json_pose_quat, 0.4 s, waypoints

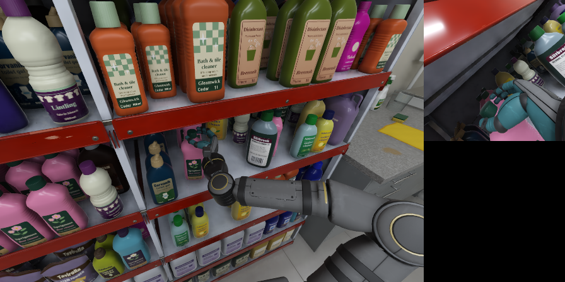R 502 127 1247, 72 69 7, 70 -72 -1, 40, tips 13 13 105, 20 65 105, 5 66 105. Base. Head -9 37. Camera 26 145 1572, 79 -13 -60, -16 -99 0
{"arm": {"position": [0.502, 0.127, 1.247], "rotation": [0.279, -0.634, -0.251, -0.676], "gripper": 0.040, "thumb": [0.013, 0.013, 0.105], "index": [0.020, 0.065, 0.105], "middle": [0.005, 0.066, 0.105]}, "base": [0.000, 0.000, 0.000], "head": [-0.158, 0.640]}

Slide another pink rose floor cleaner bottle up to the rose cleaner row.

{"arm": {"position": [0.504, 0.130, 1.246], "rotation": [0.276, -0.637, -0.245, -0.677], "gripper": 0.033, "thumb": [0.013, 0.019, 0.105], "index": [0.020, 0.060, 0.105], "middle": [0.005, 0.061, 0.105]}, "head": [-0.158, 0.639]}
